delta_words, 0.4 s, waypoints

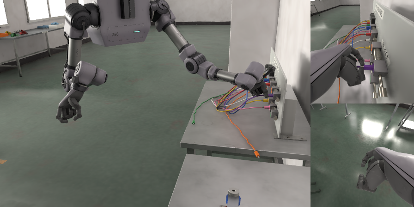R -365 493 1120, 22 85 -48, -94 32 13, 12, tips 15 28 108, 23 65 109, 5 43 74, -11 40 66, -27 38 60. L 554 528 1443, 53 85 -2, 10 -9 -99, 0, tips 13 -39 107, 22 -56 111, 5 -45 62, -12 -43 55, -28 -40 51. Base. Camera 710, -1 35 94, 100 4 0

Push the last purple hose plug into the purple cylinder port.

R right 5 near 2 tipaway 0 L left 6 away 3 cw 1 tipright 1t504492496i499516491m500500500r500501501l500501501 B501500500
